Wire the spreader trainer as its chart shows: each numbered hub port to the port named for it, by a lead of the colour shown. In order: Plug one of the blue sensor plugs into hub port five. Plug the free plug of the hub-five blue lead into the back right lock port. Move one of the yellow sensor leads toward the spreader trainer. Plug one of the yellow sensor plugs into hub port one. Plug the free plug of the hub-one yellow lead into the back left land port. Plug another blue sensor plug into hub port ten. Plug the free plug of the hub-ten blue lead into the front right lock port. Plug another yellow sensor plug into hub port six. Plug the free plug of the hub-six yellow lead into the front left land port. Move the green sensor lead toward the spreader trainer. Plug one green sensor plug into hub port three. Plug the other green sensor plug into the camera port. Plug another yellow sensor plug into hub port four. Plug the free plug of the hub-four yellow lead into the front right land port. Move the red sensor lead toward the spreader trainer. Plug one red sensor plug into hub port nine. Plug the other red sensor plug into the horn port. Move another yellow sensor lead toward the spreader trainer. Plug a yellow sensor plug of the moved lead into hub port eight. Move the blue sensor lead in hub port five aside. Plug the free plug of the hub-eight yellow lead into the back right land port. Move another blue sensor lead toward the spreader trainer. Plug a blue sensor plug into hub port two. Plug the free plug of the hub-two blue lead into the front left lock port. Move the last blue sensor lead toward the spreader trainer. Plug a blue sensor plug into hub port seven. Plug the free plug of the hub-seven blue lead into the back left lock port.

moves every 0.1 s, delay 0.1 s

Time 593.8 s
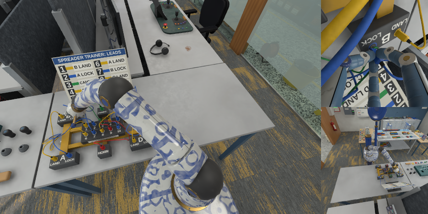C554 R377674369442577528431436534005t500493644i511505645m488505645e470577320

Rm523495486
hold
hold
R499500503
R498499506
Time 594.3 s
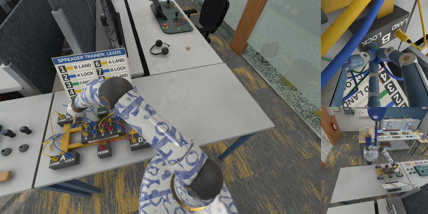C554 R377674369442577528431436534005t500493644i511505645m489505645e470577320

R496499509i476495486
R495499512
R495500513t500510494i481491489m518491489
R495500513
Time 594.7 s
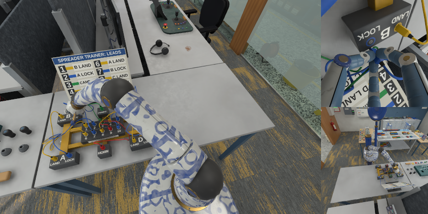C554 R376674373443577528431436534005t500493644i511505645m489505645e470580322

R495499512
R495499512
R495499513
R495499511
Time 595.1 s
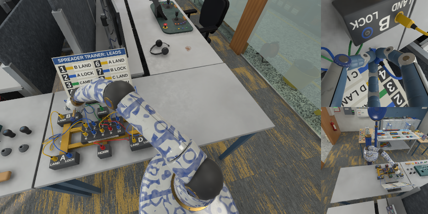C554 R373674378443577528431436534005t500494644i511504646m488504645e470585324

R497493506
R500488499
R503486492
R503488487
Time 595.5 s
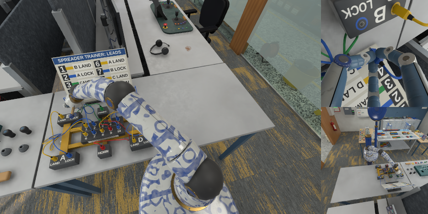C554 R372671380442577528431436534005t500494644i511504646m488504645e470586325

R504492483
R505496481
R505499481
R504501482
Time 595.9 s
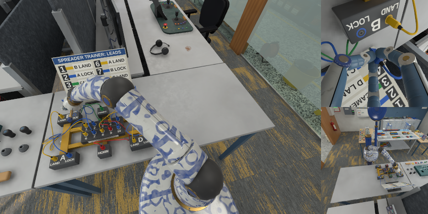C554 R374668373442576528432436534005t500494644i511504646m488504645e471578321

R503502489
hold
hold
hold
R500504500499500499500
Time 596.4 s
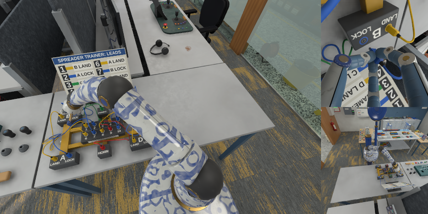C554 R375669369442577528431436534005t500494644i511504646m488504645e470575318

R500508500498499498500
R499510500498499498500
R499508500
R500508500
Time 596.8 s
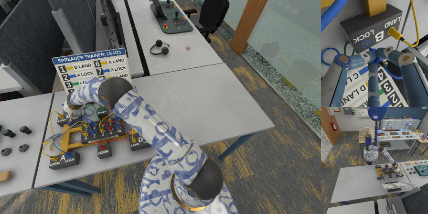C554 R375672369444578526430438535005t500494644i511504646m488504645e470578320

R501507500
R501506500
R500506500
hold
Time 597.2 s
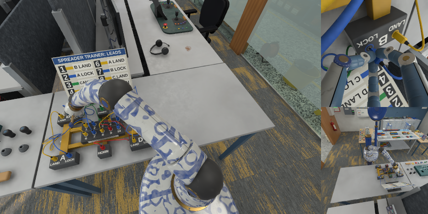C554 R375675369444579526430438535005t500494644i511504646m488504645e469580320

hold
hold
R500505500t500511494i478489485m522490486
R500507500t500511493i477489484m523489485
R500508500t500511493
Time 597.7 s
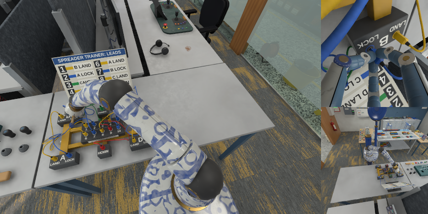C554 R375675369444578526430438535004t500495643i511504646m488504645e469580321

R499509500
R499510500m523488484
R499511500
hold
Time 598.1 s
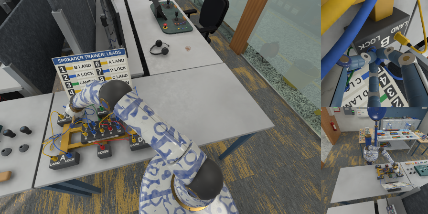C554 R375676369443578526430437535004t500495642i511505645m488505645e468581321

R499507501
R499506501
Rm523489485
hold
R499504501
R499501501
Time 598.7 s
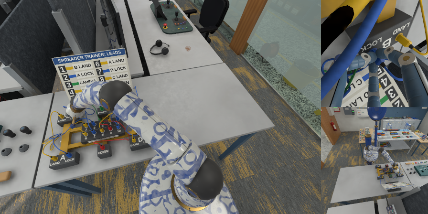C554 R375677369443578526430438535003t500496642i511504645m488504645e468582321

R499499501
R499498501
R499498501
hold
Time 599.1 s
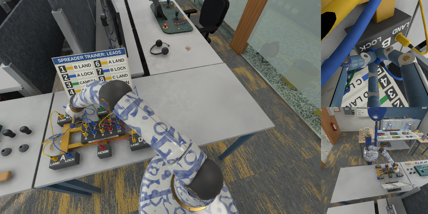C554 R375677369444579526429438535004t500495643i511503645m488503645e469581321

R500498500500500500500
Rt500512493i477491485m523491486
Rt500509495i482493490m518493490
Rt500503498i494497497m506498497
Rt500499500i501500500m500500499
Rt500499500i501501500m499501500
Rt500499500i501501500m499501500
Rt500498499i501502499m499501499
Rt500494500i503504500m496504500
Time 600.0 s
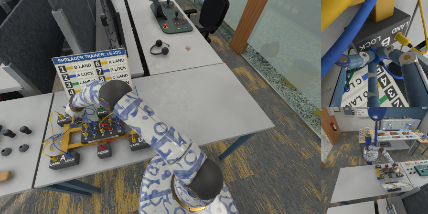C554 R375676369444579526429438535008t500492644i514504646m486504646e469581321

Rt500490501i503505500m496505500
Rt500491503m497505501
Rm499503501
R501499500i501501501
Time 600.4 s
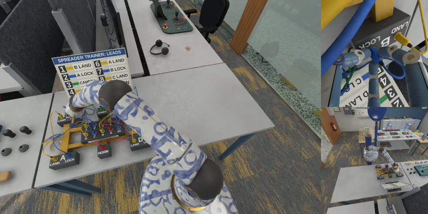C554 R375676369444579526429438535020t500483645i517508646m483508646e469581321

R505494498t500498502i500501501
R510488495t500497501
R513482493t500499500
R514477493
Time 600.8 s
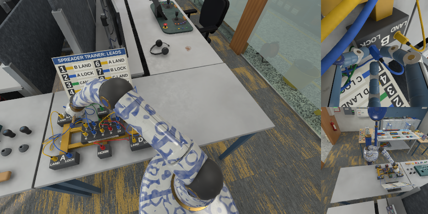C554 R377674368444579526430438535024t500480647i517510647m482510646e470577320

R514466494
R517457494
R526458497497503499500
R537465502494506499500
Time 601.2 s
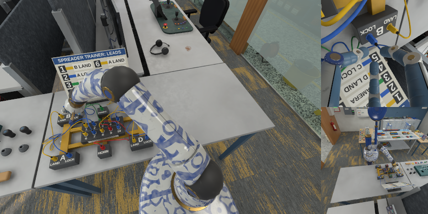C554 R384660365444578526430438535024t500480646i517510647m483510646e477564317

R546477506492508499500
R552486508492509499500
R554491509491509498500
R554493510491510498500
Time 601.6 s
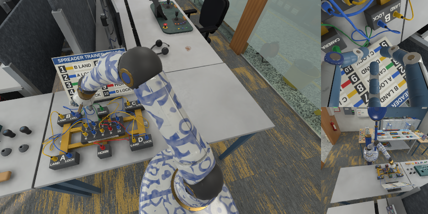C554 R403649367447581525434442548024t500480646i517510647m483510646e492551316

R554493510491510498500
R554493510491510498500
R555493510492511498500
R555493510492511498500
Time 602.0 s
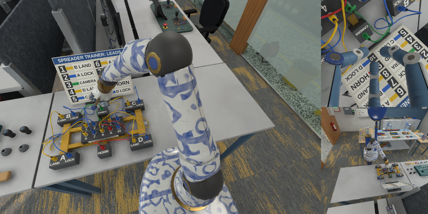C554 R426646371452585522441450564024t500480646i517510647m483510646e507544317

R554493510492511498500
R554493511492511498500
R555493510492511498500
R555493510492511498500
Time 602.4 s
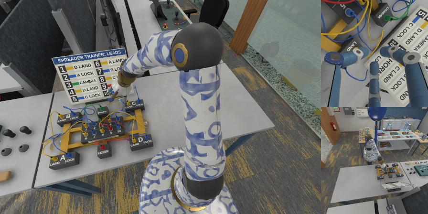C554 R449643375458588520452459578024t500480646i517510647m483510646e520539314

R554494510492511498500
R554493510493511498500
R555493509493512498500
R555493508493512498500
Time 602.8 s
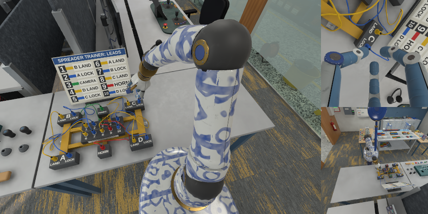C554 R473641378463591517465469588024t500480646i517510647m483510646e528536310

R556494506493512497500
R556494504494512497500
R555495502494512497500
R555495500494512497500
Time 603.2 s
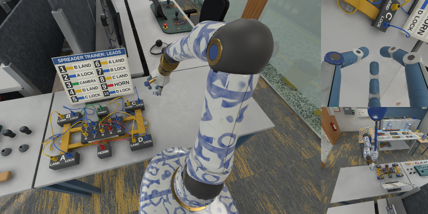C554 R497638381468594515481478596024t500480646i517510647m483510646e533534306

R555496498494512497500
R555496495494513497500
R555496493494513497500
R554497491494512497500
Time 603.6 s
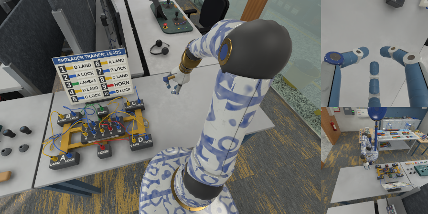C554 R520636379474596512499487599024t500480646i517510647m483510646e537533303

R555498489495512496500
R554498487495513496500
R552498485495513496500
R552498483495512496500
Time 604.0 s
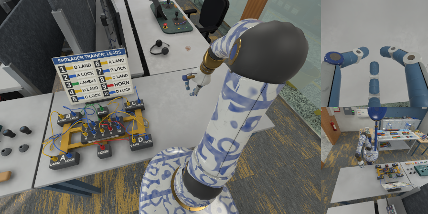C554 R544635374480598509517494598024t500480646i517510647m483510646e541533300

R551499481496512496500
R551500479496513496500
R550500478496513496500
R550500478496512496500
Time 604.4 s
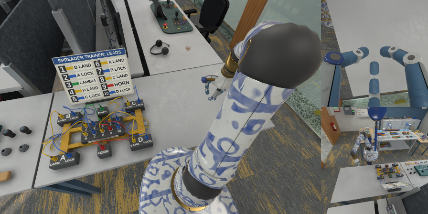C554 R566635366486599507535499594024t500480646i517510647m483510646e544533298

R550500477497512496500
R550500477497512496500
R550500477497512496500
R549500478497512496500
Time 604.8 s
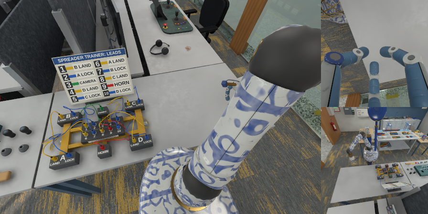C554 R588635356492600504551501586024t500480646i517510647m483510646e549533298

R546500479497512496500
R542500480498511496500
R532500485499508496500
R522500490499505497500
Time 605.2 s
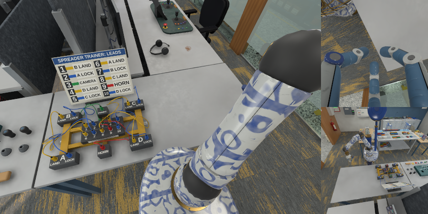C554 R608635346497600501566501575024t500480646i517510647m483510646e554535299

R511500495
hold
hold
R499499501500501500500
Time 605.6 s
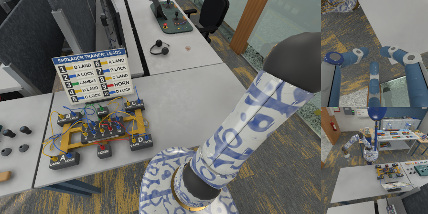C554 R614635343500600500569500572024t500480646i517510647m483510646e556536300

hold
R500500500
hold
hold
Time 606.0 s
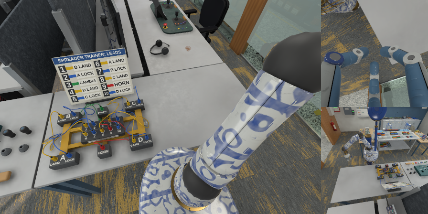C554 R614635343500600500570500572024t500480646i517510647m483510646e556536300

hold
hold
hold
hold
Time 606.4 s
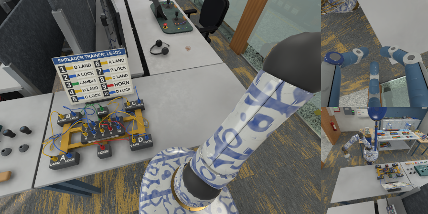C554 R614635343500600500570500572024t500480646i517510647m483510646e556536300

hold
hold
hold
hold
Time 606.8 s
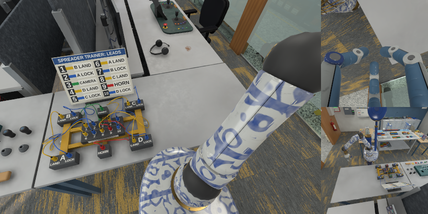C554 R614635343500600500570500572024t500480646i517510647m483510646e556536300

done
